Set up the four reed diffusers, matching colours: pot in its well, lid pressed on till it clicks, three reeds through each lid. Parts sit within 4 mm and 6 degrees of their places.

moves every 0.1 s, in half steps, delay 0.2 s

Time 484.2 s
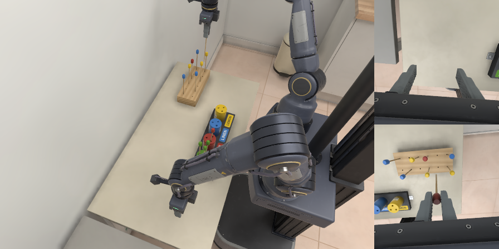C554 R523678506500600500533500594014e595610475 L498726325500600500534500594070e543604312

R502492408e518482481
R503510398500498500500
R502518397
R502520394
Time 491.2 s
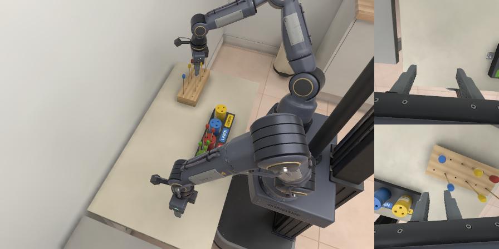C554 R511708481500600500488500599025e584620481 L498726325500600500535500594070e543604312

R488520593501486501500e485546533
R491538572501486501500e482548531
R494550544500490500500e482542522
R498550518e485532514
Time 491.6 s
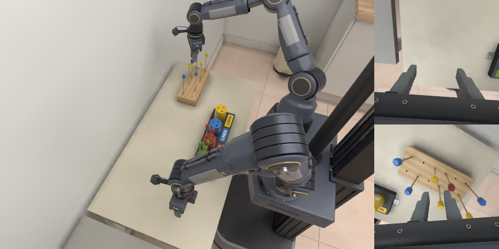C554 R508711502500600499478501598025e581629488 L498726325500600500535500594070e543604312

R501540504e491520508
Re496508504
hold
hold
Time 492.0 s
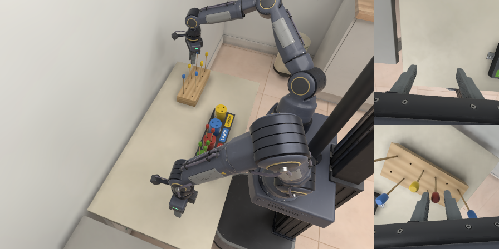C554 R508721506500600499475501597025e579634490 L498726325500600500535500594070e543604312

hold
R501498499
hold
R502498496
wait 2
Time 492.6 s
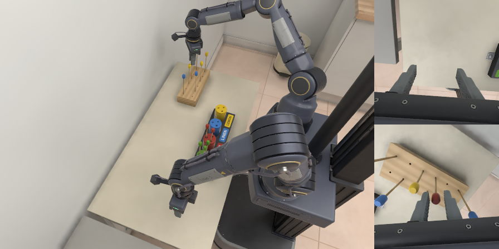C554 R507721506500600499475501597025e579634490 L498726325500600500534500594070e543604312

hold
R501498499500500500485
hold
hold
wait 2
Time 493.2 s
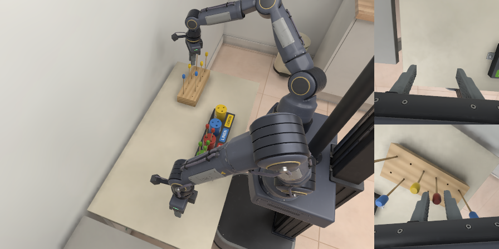C554 R507721506500600499475501597015e579633490 L498726325500600500535500594070e543604312

hold
R503486500
R503462500
R501432499500498500500
R502406496500496500500
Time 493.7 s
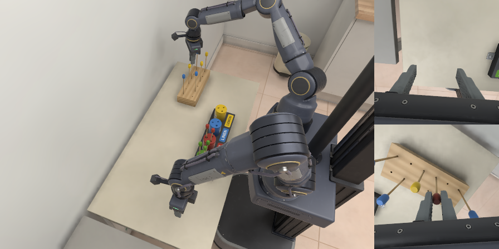C554 R507717506500600499475501597014e580632489 L498726325500600500535500594070e543604312

R505394490500494500500
R506388480500492500500
R508392465500490500500
R513402449500490500500
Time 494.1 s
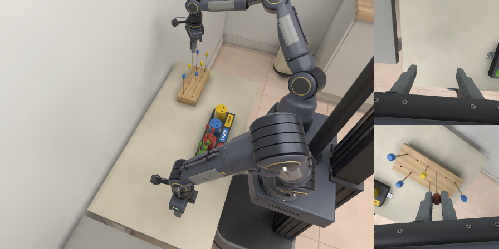C554 R508696504500600499471500596014e583624484 L499726325500600500534500594070e543604312

R516418430500490500500e525464474
R520438413500490500500
R524460403500490500500
R525478395500490500500
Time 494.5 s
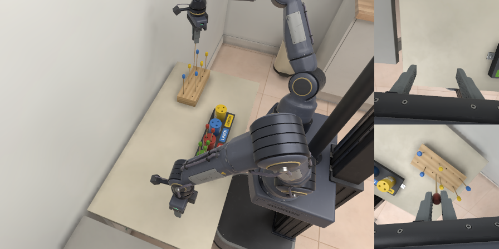C554 R511678490499600500464500593014e589615478 L499726325500600500534500594070e543604312

R525492389499490499500
R525502389499490499500
R525506392499490501500
R526508390499490501500
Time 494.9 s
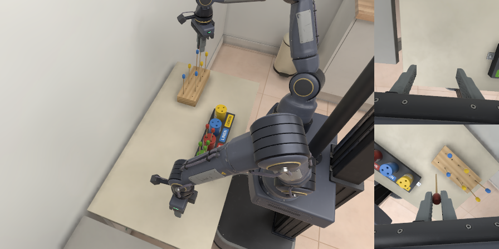C554 R516676467500600500457500590014e594608472 L498726325500600500535500594070e543604312

R526508390500490500500
R526508390499490499500e492494486
R526508388499490499500e485496487
R523510393499492501500
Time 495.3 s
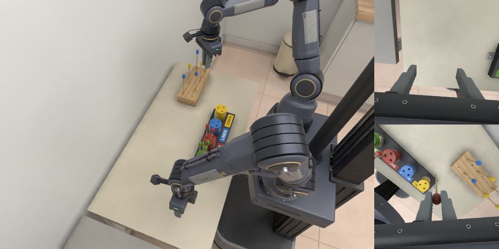C554 R521678443500600500450500587014e595605467 L498726325500600500534500594070e543604312

R525514392499490501500
R526520390500490500500
R523530396500490500500
R521542406499490501500
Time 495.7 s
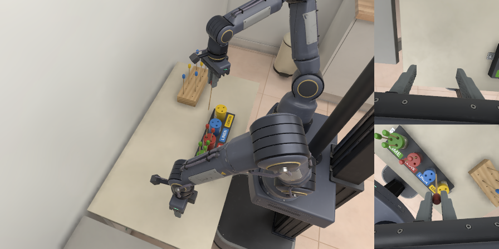C554 R526681419499600500444500583014e589605463 L498726325500600500534500594070e543604312

R519550427497492500500
R511552462499496499500
R505540487500498500500
R504520499
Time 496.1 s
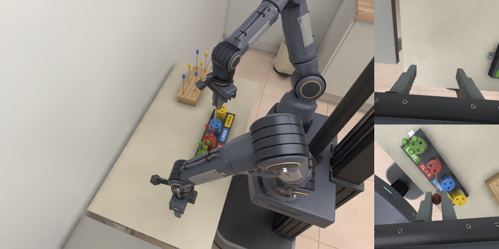C554 R529691404500600500440500580014e580606458 L498726325500600500535500594070e542604312

hold
hold
R501498501
hold
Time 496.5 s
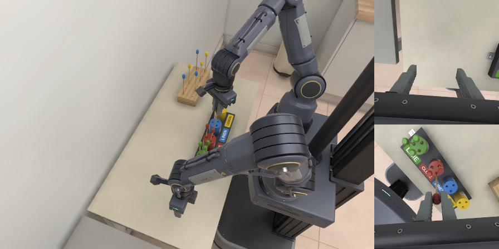C554 R530694404500600500439500579014e579607458 L498726325500600500535500594070e543604312

hold
R503500503
hold
hold
R501498501
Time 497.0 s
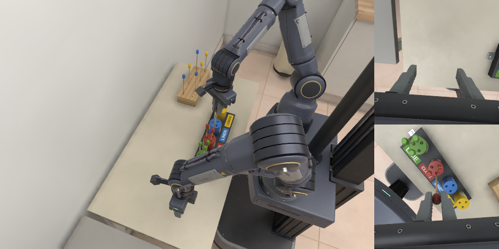C554 R529694404500600500439500579014e579607458 L498726325500600500535500594070e543604312

hold
R501500501
R501508499
R501520499503500500500
R501534499
R501546499e472518502
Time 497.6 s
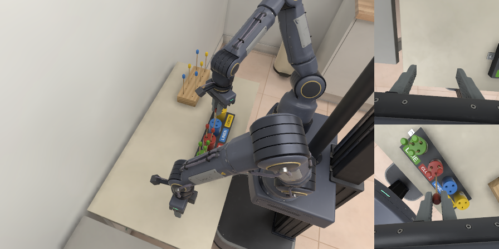C554 R529696404500600501439499579014e578607458 L498726325500600500535500594070e543604312

R503558500
R503566500
R503562500
R503554500
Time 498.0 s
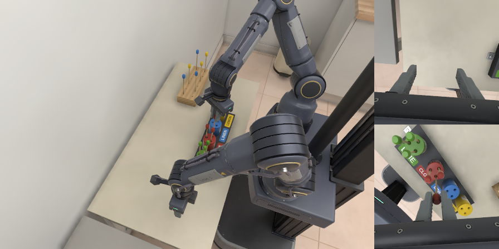C554 R529708404500600501439499579014e571611457 L498726325500600500535500594070e543604312

R503538500
R501522501
R501510501
hold
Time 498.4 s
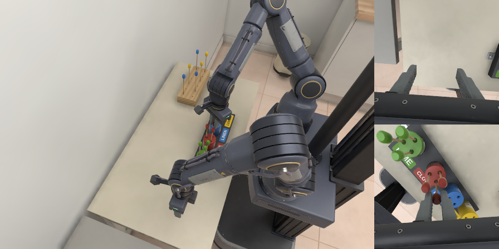C554 R529717404500600501439499579014e566614456 L498726325500600500535500594070e543604312

hold
R503498500500500500511
hold
hold
hold
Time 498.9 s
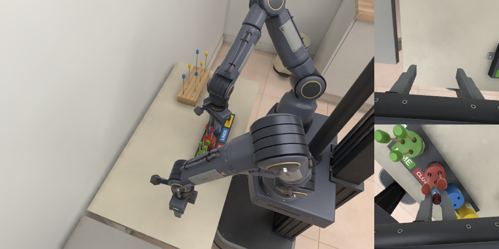C554 R529718404500600501439499579014e566615456 L498726325500600500534500594070e543604312

hold
hold
hold
R501484501
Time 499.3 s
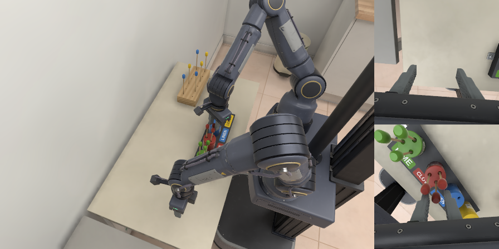C554 R529718404500600501439499579025e566615456 L498726325500600500535500594070e543604312

R501464504
R498450518500504500500
R494450541500510500500
R488462569500514500500
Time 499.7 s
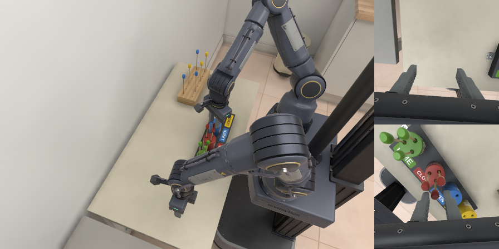C554 R529711405500600501440499580025e570612457 L498726325500600500535500594070e543604312

R484480591500516500500
R481496603500516500500e535504544
R480502601500516500500
R480502607500518500500
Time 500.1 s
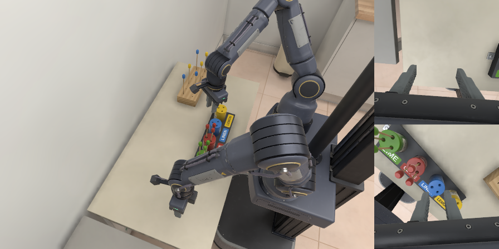C554 R525706423500600501449499586025e579611465 L498726325500600500535500594070e543604312

R480502604500518500500
R481502603500518500500
R481502603500516500500
R481502605501516501500
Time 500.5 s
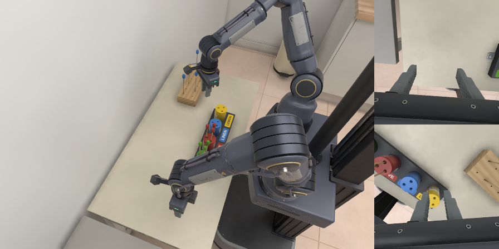C554 R520707445500600500461500592025e584612472 L498726325500600500535500594070e543604312

R480504604501518501500
R480506604500518500500
R480510601500516500500e495528532
R484524589500516500500
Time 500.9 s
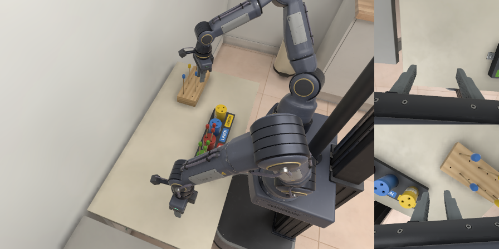C554 R515708468500600500473500596025e585616477 L498726325500600500534500594070e543604312

R488542566501514501500
R493550539501510501500
R497550514
R500534500
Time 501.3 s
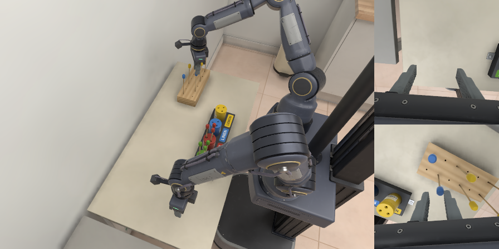C554 R512716483500600500483500599025e582622483 L498726325500600500534500594070e543604312

R503514497
hold
hold
hold
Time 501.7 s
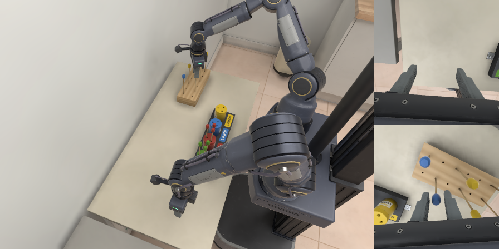C554 R512721483500600500483500599025e581624483 L499726325500600500535500594070e543604312

hold
hold
R503498497
hold
R501498499
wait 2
R501498499500500500485
hold
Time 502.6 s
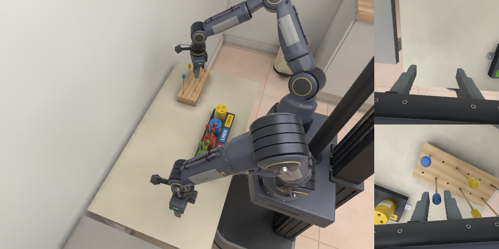C554 R512721483500600500483500599025e581624483 L498726325500600500535500594070e543604312

hold
hold
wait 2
R503492500
R503474500
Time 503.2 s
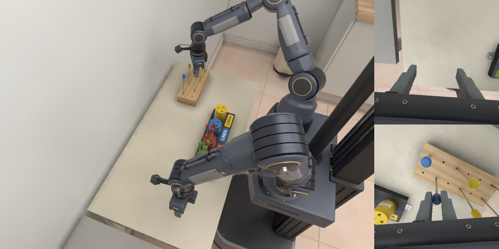C554 R512721483500600500483500599014e581624483 L498726325500600500535500594070e543604312

R503450497
R505428490500502500500
R511422476500506500500
R520432445500508500500
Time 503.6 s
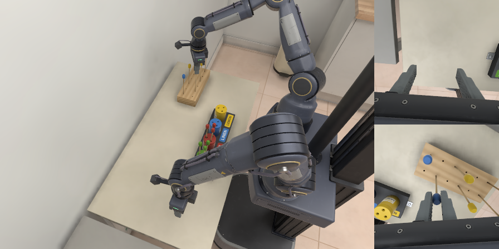C554 R512711482500600500484500599014e584620481 L498726325500600500535500594070e543604312

R530450417500510500500
R536462404500510500500e526466470
R537470399500510500500
R537476399499510499500
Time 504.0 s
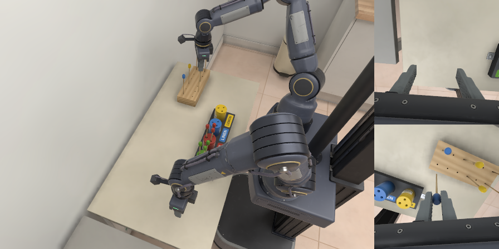C554 R518699467500600501491499600014e591611474 L499726325500600500534500594070e543604312

R537476399499512499500
R536476401500512500500
R537474399500510500500
R537476402500510500500
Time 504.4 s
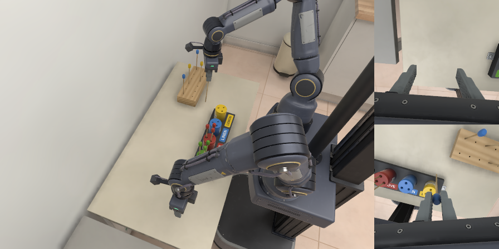C554 R525694445500600501499499600014e594605467 L498726325500600500535500594070e543604312

R536478404500510500500
R534486411499510499500
R528498427497508500500
R518516455499506501500
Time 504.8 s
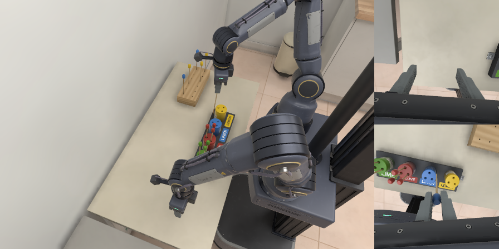C554 R533690424500600501507499600014e595602461 L498726325500600500534500594070e542604312

R509526480
R504518496
hold
hold
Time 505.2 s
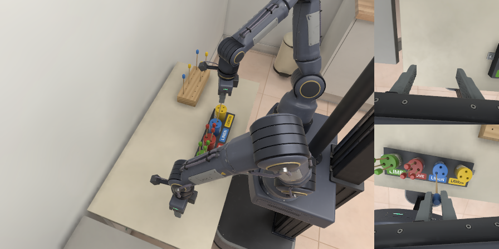C554 R535694418500600501510499600014e593602460 L498726325500600500535500594070e542604312

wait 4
R501498501
hold
hold
R500510500500500497500
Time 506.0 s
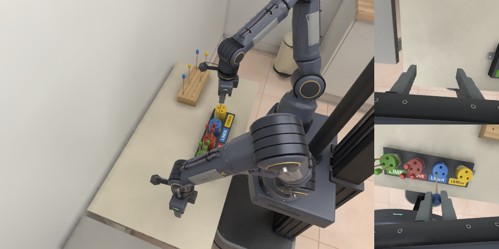C554 R535694418500600501509499600014e593602460 L498726325500600500534500594070e542604312

R500520500
R500534500e474512508
R501546501
R501558501
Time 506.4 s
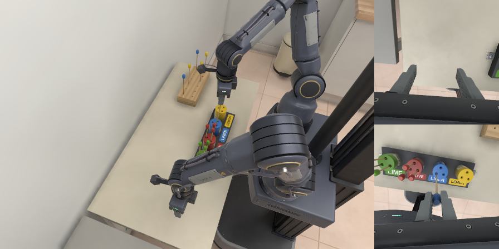C554 R535698418501600501509499600014e589603460 L498726325500600500535500594070e542604312

R503566500
R503564500
R503556500
R503538500
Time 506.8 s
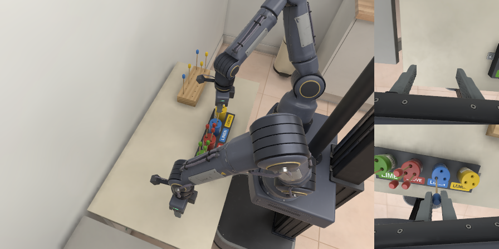C554 R534712418501600501509499600014e581607461 L498726325500600500534500594070e542604312

R503522500
R501510501
hold
hold
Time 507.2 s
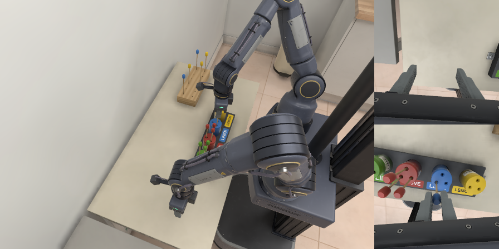C554 R534718418501600501509499600014e577609460 L498726325500600500535500594070e542604312

R503498500
R503498500500500500511
hold
hold
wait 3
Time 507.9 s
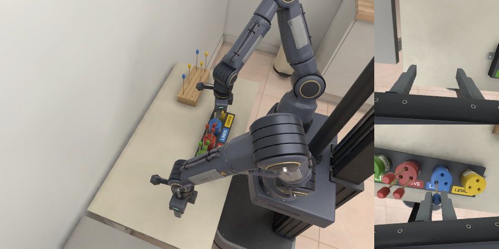C554 R534718418501600501509499600024e577609460 L498726325500600500534500594070e542604312

R503496500
R503478500
R498460504
R488448522500504500500
